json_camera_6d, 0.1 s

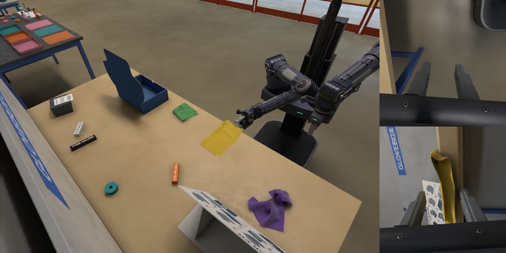R 268 -5 1235, -72 39 -57, -5 79 61, 51. L 587 16 1020, 6 71 70, 72 -52 46, 36. Base. Camera 1675, -6 -71 -70
{"right": {"position": [0.268, -0.005, 1.235], "rotation": [-0.693, -0.470, 0.547, -0.054, 0.790, 0.611], "gripper": 0.051}, "left": {"position": [0.587, 0.016, 1.020], "rotation": [-0.689, -0.477, 0.545, 0.722, -0.517, 0.460], "gripper": 0.036}, "base": [0.000, 0.000, 0.000]}

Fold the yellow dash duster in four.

{"right": {"position": [0.269, -0.008, 1.235], "rotation": [-0.693, -0.468, 0.549, -0.043, 0.786, 0.616], "gripper": 0.024}, "left": {"position": [0.587, 0.016, 1.020], "rotation": [-0.690, -0.478, 0.544, 0.722, -0.516, 0.461], "gripper": 0.036}, "base": [0.000, 0.000, 0.000]}
